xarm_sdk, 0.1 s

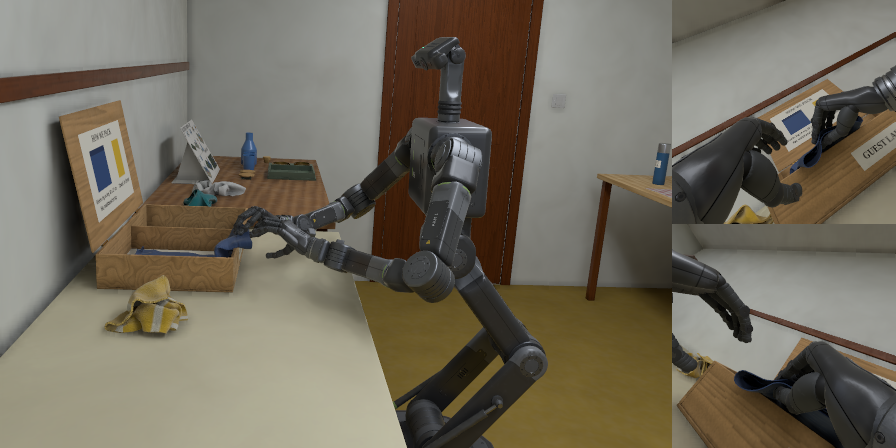R 568 9 943, 70 59 -41, 31 26 91, 0, tips 15 38 124, 21 53 126, 3 50 126, -12 47 122, -27 49 110. L 500 94 942, 83 -33 -44, -41 16 -90, 60, tips 15 -9 124, 21 -84 125, 4 -84 125, -13 -85 122, -28 -87 109. Base. Camera 448 1896 1447, -8 -97 -24, -100 7 5
right.set_servo_cartesian([568.2, 8.7, 942.8, 114.0, -0.1, 130.1])
right.set_gripper_position(0)
right.move_thumb(15.2, 37.6, 124.4)
right.move_index(21.1, 52.5, 126.3)
right.move_middle(2.6, 50.3, 125.9)
right.move_ring(-12.4, 47.2, 121.7)
right.move_little(-27.1, 49.0, 109.6)
left.set_servo_cartesian([500.1, 94.0, 942.2, -116.1, -0.2, -111.8])
left.set_gripper_position(532)
left.move_thumb(14.8, -9.1, 124.1)
left.move_index(20.8, -84.0, 125.2)
left.move_middle(3.8, -84.4, 125.4)
left.move_ring(-12.6, -84.8, 121.5)
left.move_little(-27.6, -87.1, 108.9)
base.move(0.0, 0.0, 0.0)

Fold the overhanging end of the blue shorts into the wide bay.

right.set_servo_cartesian([568.1, 8.6, 942.9, 114.1, -0.1, 130.1])
right.move_thumb(21.1, 80.0, 99.6)
right.move_index(18.5, 24.8, 112.1)
right.move_middle(5.4, 36.8, 118.0)
right.move_ring(-12.3, 46.9, 121.6)
right.move_little(-27.1, 48.9, 109.6)
left.set_servo_cartesian([504.1, 90.6, 940.4, -115.7, -0.1, -111.8])
left.set_gripper_position(511)
left.move_thumb(14.8, -12.1, 124.1)
left.move_index(20.8, -83.7, 125.1)
left.move_middle(3.9, -83.7, 125.5)
left.move_ring(-12.6, -82.8, 121.5)
left.move_little(-27.6, -85.1, 108.9)
base.move(0.1, 0.0, 0.0)
